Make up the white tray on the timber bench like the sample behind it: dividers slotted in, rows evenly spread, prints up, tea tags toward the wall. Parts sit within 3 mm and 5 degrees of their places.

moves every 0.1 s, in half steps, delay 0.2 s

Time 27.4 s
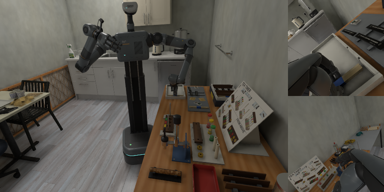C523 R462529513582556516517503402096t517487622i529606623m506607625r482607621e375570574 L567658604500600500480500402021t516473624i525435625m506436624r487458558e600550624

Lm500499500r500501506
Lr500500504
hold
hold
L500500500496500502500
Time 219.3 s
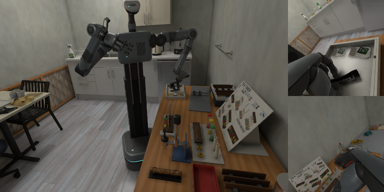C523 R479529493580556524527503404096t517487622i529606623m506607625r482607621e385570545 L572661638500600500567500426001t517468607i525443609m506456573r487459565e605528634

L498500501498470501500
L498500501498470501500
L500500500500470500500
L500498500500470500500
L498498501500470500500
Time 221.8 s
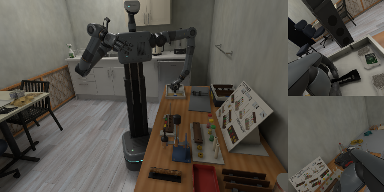C523 R479529493580556524527503404096t517487622i529606623m506607625r482607621e385570545 L572663638500600501599500513001t517468607i525443609m506456573r487459565e604527637

L499502498
hold
hold
hold
hold
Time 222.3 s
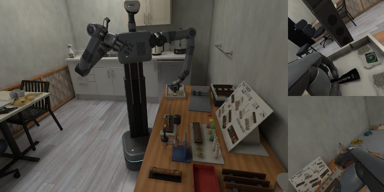C523 R479529493580556524527503404096t517487622i529606623m506607625r482607621e385570545 L572663638500600501599500514001t517468607i525443608m506456573r487459565e604527638

Lt500502500i500497500m500500501r500500501
Lt500505501i501492501
Lt500507501i501489501m500500502r500500501
Lt500506500m500500501r500500501
Lt500505500i501494500
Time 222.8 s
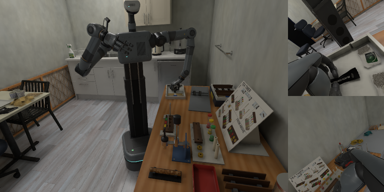C523 R479529493580556524527503404096t517487622i529606623m506607625r482607621e385570545 L572663638500600501599500514008t517472608i525437609m506456574r487459566e604527638

Li500496500
Lt500501500
hold
Lt500499500
hold
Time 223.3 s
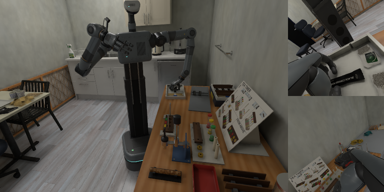C523 R479529493580556524527503404096t517487622i529606623m506607625r482607621e385570545 L572663638500600501599500513016t517476608i526431609m506456575r487459567e604527638

hold
Li500501500e497500512
hold
L499500503500498500500
hold
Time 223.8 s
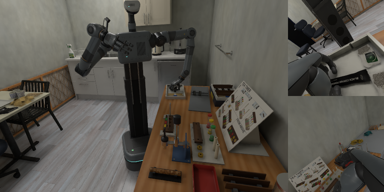C523 R479529493580556524527503404096t517487622i529606623m506607625r482607621e385570545 L572663638500600501599500513015t517475608i526431609m506456575r487459567e603527639

hold
L502492499
L500482500i500501500
L500470500e497470493
L500462500e495464493
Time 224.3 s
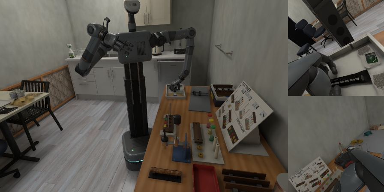C523 R479529493580556524527503404096t517487622i529606623m506607625r482607621e385570545 L572662638500600500599500514015t517475608i526431609m506456575r487459567e603525638

L498466501e497468488
L500478500e499480487
L500484500e498486490
L500486500e497488497
hold
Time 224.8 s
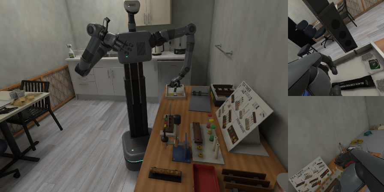C523 R478529493580555524527503404096t517487622i529606623m506607625r482607621e385570545 L572654638501600501599499514014t517475608i526432609m506456575r487459567e602518636

hold
hold
hold
hold
hold
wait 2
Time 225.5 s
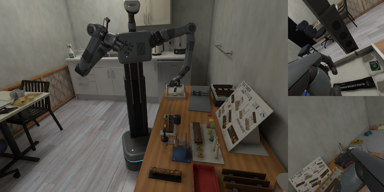C523 R479529493580556524527503404096t517487622i529606623m506607625r482607621e385570545 L572653638500600500599500514014t517475608i526432609m506456575r487459567e602517636

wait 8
L499500503500516500500t500496500i500505500
L500502504500532500500t500498499i500502499
L502502506500544500500t500499500i500501500
L501504506500554500500t500501500i500501500
L501504506500558500500t500499500i500503500m500500498r500500499
L500504504500558500500t500497500i500502500m500500501r500501500
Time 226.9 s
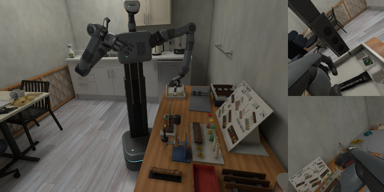C523 R479529493580556524527503404096t517487622i529606623m506607625r482607621e385570545 L572654639500600500599500483011t517473607i526435609m506456575r487459567e602518636

L501506506499558498500t500498500i500501500m500500499
L502506506499560498500m500500501r500500501
L502506506500560500500i500501500r500499500
L502506506499558498500t500498499i500503499m500500498r500500498
L501506508501558497500t500500499i500500501m500500501r500500499
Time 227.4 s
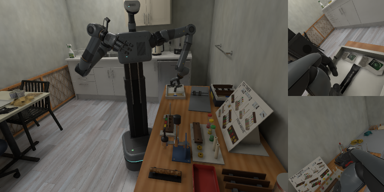C523 R479529493580556524527503404096t517487622i529606623m506607625r482607621e385570545 L572655640499600500575501434008t517471607i525437608m506456575r487460567e602522640

L501506506501558497500t500500501i500499501m500500501r500500501
L501506506500558500500t500500501r500500501
L501508506500558500500
L500508504500558500500
L501506506499554498500
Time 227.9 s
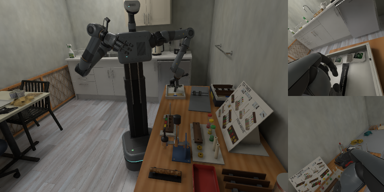C523 R479529493580556524527503404096t517487622i529606623m506607625r482607621e385570545 L572657642499600501531501405007t517470608i525437609m506456575r487460567e601530646

L502504504499542498500
L502506504500530500500
L501516502500516500500
L500526500
L500524500
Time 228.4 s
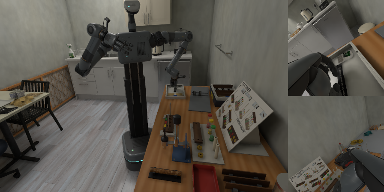C523 R479529493580556524527503404096t517487622i529606623m506607625r482607621e385570545 L572659643499600500496500400007t517470608i525437609m506456575r487460567e600536650

L500516500
L500508500
hold
Lt500501500
hold
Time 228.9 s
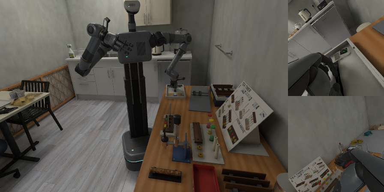C523 R478529493580555524527503404096t517487622i529606623m506607625r482607621e385570545 L572663643500600500496500400006t518470607i525437609m506456575r487460567e599540652

Li500499500
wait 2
Lt499501501
hold
Li500499501
hold
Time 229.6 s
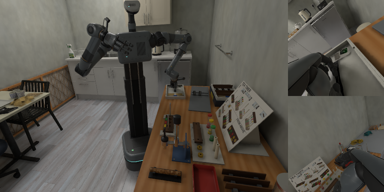C523 R479529493580555524527503404096t517487622i529606623m506607625r482607621e385570545 L572663643500600500496500400007t517470607i525437609m506456575r487460567e599540652

L501500493500498500500
L502500484500496500500
L503500486500496500500
L501502493
L496502491500494500500e497506508
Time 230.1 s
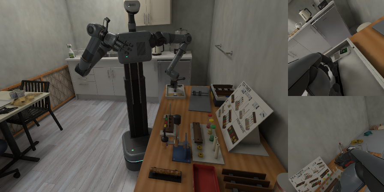C523 R479529493580556524527503404096t517487622i529606623m506607625r482607621e385570545 L573663641500600500498500400007t517470608i525436609m506456575r487460567e599541651

L492502486500490500500t501502501i500501500
L488502483500488500500
L490502482500490500500
hold
hold
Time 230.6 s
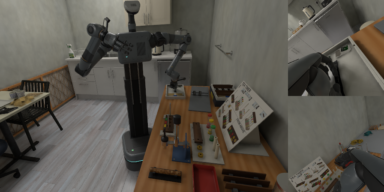C523 R479529493580556524527503404096t517487622i529606623m506607625r482607621e385570545 L571663639500600501505501400008t518471608i525436609m506456575r487460567e598543652

L499500498i500501500
Lt499501501
L499498498
Lt499500500
L500494500
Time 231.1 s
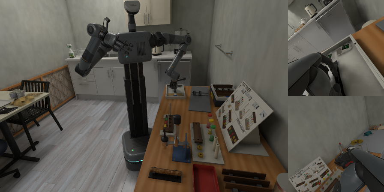C523 R479529493580556524527503404096t517487622i529606623m506607625r482607621e385570545 L571662638500600501506501400008t517471608i525437609m506456575r487460567e598543652

L500488500t500499499
L498478501
L499470503
L500464500
L500464500
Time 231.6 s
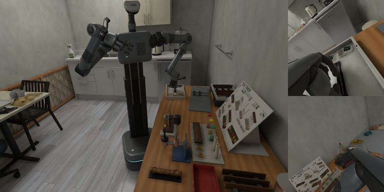C523 R479529493580556524527503404096t517487622i529606623m506607625r482607621e385570545 L571657638500600501506501400007t517471608i525437609m506456575r487460567e600538650

L500476500
L500490500
hold
hold
L503514507
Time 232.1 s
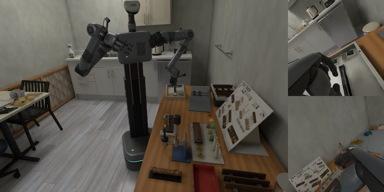C523 R479529493580556524527503404096t517487622i529606623m506607625r482607621e385570545 L570653638500600501506501400007t517471608i525437609m506456575r487460567e601531646

L506524513498498501500
L503526512
L505524511
L502526506
L501528502
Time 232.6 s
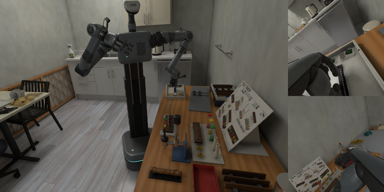C523 R479529493580556524527503404096t517487622i529606623m506607625r482607621e385570545 L572659640500600500507500400007t517471607i525437609m506456575r487460567e600535649

L500524500
L500516500
L500508500
Li500498500
Li500498501
